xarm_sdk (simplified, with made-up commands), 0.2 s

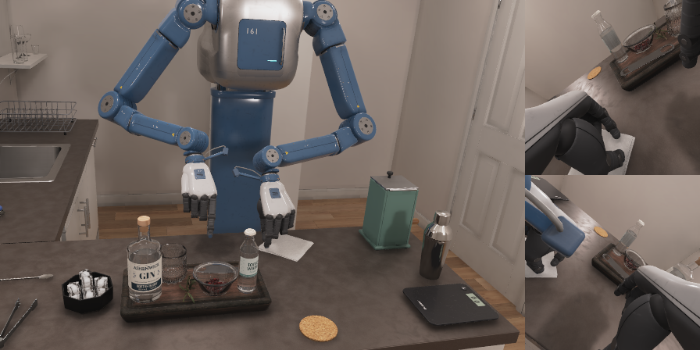R 539 -242 88, 0 1 -100, 100 8 0, 88, tips 21 -6 177, 22 144 178, 9 62 106, -14 57 94, -31 55 84. L 582 -34 32, -1 0 -100, -100 -8 1, 8, tips 21 -45 176, 30 -86 178, 1 -62 106, -15 -57 94, -30 -56 85. Camera 1937 -421 797, -91 24 -35, 23 97 7
right.set_servo_cartesian([538.9, -242.0, 88.5, 179.9, -0.3, 94.4])
right.set_gripper_position(549)
right.move_thumb(21.5, -6.3, 176.9)
right.move_index(21.7, 143.9, 177.6)
right.move_middle(8.7, 62.1, 105.6)
right.move_ring(-14.4, 56.8, 93.9)
right.move_little(-30.5, 55.5, 84.3)
left.set_servo_cartesian([582.3, -34.3, 31.9, 179.6, -0.1, -85.2])
left.set_gripper_position(49)
left.move_thumb(21.1, -44.8, 176.4)
left.move_index(30.0, -86.3, 177.6)
left.move_middle(1.3, -61.7, 105.5)
left.move_ring(-15.0, -57.0, 94.1)
left.move_little(-30.2, -55.5, 84.8)

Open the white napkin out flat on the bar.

right.set_servo_cartesian([538.8, -242.1, 88.5, 179.9, -0.4, 94.4])
right.set_gripper_position(467)
right.move_thumb(21.5, 3.9, 176.8)
right.move_index(21.7, 133.8, 178.0)
right.move_middle(8.5, 61.9, 105.7)
right.move_ring(-14.4, 56.8, 93.8)
right.move_little(-30.3, 55.6, 84.3)
left.set_servo_cartesian([581.1, -31.9, 26.3, 179.8, 0.0, -84.3])
left.set_gripper_position(51)
left.move_thumb(21.6, -44.6, 176.5)
left.move_index(29.3, -87.8, 177.8)
left.move_middle(0.6, -61.4, 105.1)
left.move_ring(-15.2, -57.1, 94.1)
left.move_little(-29.5, -55.6, 84.8)
